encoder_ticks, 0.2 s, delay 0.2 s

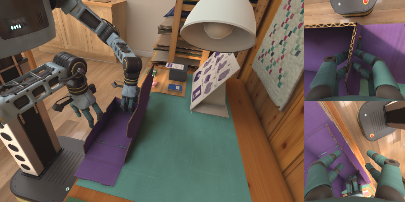R joints 39 41 -66 124 55 -90 -82, 336 -78 811, 0 16 -99, -90 44 7, 58, tips 19 -38 131, 19 36 131, -19 36 131, -19 -36 131. L joints 37 34 -64 94 55 -77 -41, 428 105 722, -1 -19 -98, 3 98 -19, 0, tips 18 6 130, 19 -8 131, -19 -10 131, -19 5 130. Torso joints 678. Base. Camera 642 -495 1246, -14 79 -59, 97 22 7
2490,2512,1296,3455,2672,1027,1119,58,19,-38,131,19,36,131,-19,36,131,-19,-36,131,2474,2433,1324,3114,2679,1166,1576,0,18,6,130,19,-8,131,-19,-10,131,-19,5,130,678,0,0,2048

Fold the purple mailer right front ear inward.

2386,2650,1384,3523,2721,1153,1246,30,19,-28,130,19,24,130,-19,24,130,-19,-23,130,2452,2441,1334,3103,2695,1214,1552,0,19,-2,127,19,4,126,-19,2,125,-19,-5,125,677,0,0,2048
